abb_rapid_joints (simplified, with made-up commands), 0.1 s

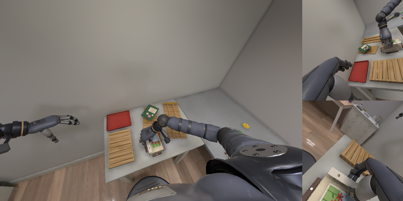R joints 24 39 -58 102 68 -57 -48, 375 -80 79, 0 0 -100, -1 100 0, 18, tips 14 29 124, 23 61 125, 6 61 125, -10 41 59, -22 41 54. L joints 43 75 -54 97 122 -53 -56, 485 314 281, 0 -24 -97, -51 84 -21, 96, tips 15 12 123, 21 -106 124, 4 -106 125, -13 -107 122, -28 -104 102. Torso joints 911. Base. Camera 126 -25 771, 64 -21 -74, -31 -95 0
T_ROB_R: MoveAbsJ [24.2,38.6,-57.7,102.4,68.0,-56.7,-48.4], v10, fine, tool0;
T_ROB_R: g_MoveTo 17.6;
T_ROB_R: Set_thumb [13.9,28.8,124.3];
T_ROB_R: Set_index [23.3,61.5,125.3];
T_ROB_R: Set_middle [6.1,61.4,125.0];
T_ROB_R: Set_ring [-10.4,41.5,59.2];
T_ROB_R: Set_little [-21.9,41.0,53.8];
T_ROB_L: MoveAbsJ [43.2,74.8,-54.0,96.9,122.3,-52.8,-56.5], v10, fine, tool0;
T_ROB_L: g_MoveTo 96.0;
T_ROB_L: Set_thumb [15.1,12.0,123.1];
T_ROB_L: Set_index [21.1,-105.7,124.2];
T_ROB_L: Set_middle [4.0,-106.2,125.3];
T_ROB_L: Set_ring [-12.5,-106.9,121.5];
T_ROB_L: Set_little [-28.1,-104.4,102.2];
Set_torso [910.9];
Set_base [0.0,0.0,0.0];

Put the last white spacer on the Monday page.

T_ROB_R: MoveAbsJ [24.3,38.5,-57.6,102.2,68.0,-56.9,-48.1], v10, fine, tool0;
T_ROB_R: g_MoveTo 3.0;
T_ROB_R: Set_thumb [14.0,35.6,122.6];
T_ROB_R: Set_index [22.9,58.4,124.4];
T_ROB_R: Set_middle [5.9,57.9,123.5];
T_ROB_R: Set_ring [-10.6,41.7,58.9];
T_ROB_R: Set_little [-21.3,40.6,54.2];
